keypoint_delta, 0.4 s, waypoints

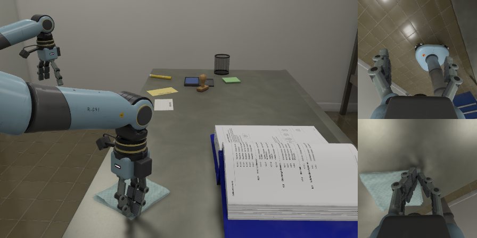R -109 465 558, -7 99 -8, -63 -11 -77, 2. L -514 386 1249, 0 100 0, 76 0 -65, 104. Camera 478, 0 40 92, 100 0 0

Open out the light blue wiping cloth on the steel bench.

R502453502509500511515504518 L500500500
